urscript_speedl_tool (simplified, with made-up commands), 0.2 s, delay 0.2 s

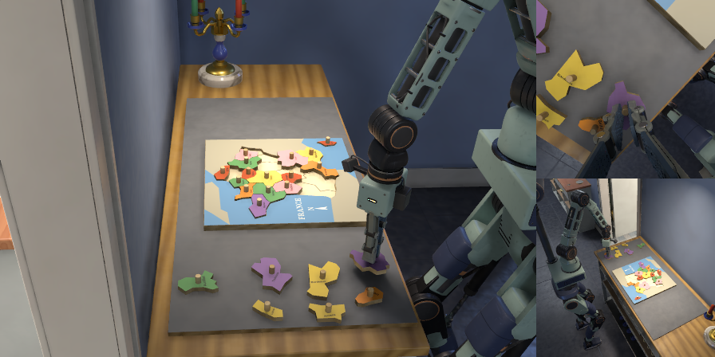R 231 777 918, 0 100 0, 52 0 85, 10. Base. Camera 1650, 2 55 83, 100 -3 0

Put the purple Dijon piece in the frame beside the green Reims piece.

speedl(in_tool([0.173, 0.110, -0.032, 0.01, 0.00, -0.58]), a=5)
rq_move(255)
set_base([0.000, 0.000, 0.00])
